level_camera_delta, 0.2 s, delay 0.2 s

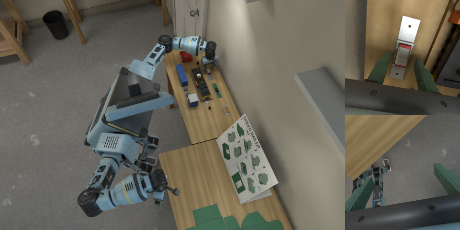R -112 1375 381, 0 100 0, -20 0 -98, 110. L 199 1599 1353, 1 100 0, -96 1 -26, 46. Base. Camera 1645, -4 86 51, 100 4 0

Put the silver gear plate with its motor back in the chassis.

L500531499500500500500 B500500500
